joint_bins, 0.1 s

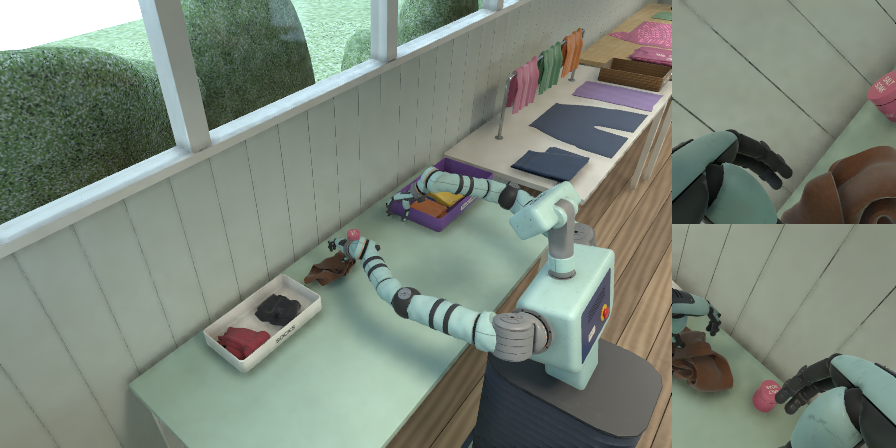R joints 92 49 -51 78 88 -80 68, 695 -112 202, 6 25 -97, 99 11 9, 44, tips 12 11 105, 18 67 105, 3 67 105. L joints 90 25 -58 41 51 -42 49, 816 83 88, 39 -7 -92, -91 16 -39, 46, tips 12 -10 104, 18 -69 105, 3 -69 105. Torso joints 158. Base. Camera -134 1126 1267, 54 -59 -59, -76 -65 -5

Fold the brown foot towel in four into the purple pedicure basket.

128 128 128 128 128 128 128 139 128 128 128 128 128 128 128 128 128 128 125 127 122 128 133 124 156 128 128 128 128 128 128 128 128 128 128 128 128 128
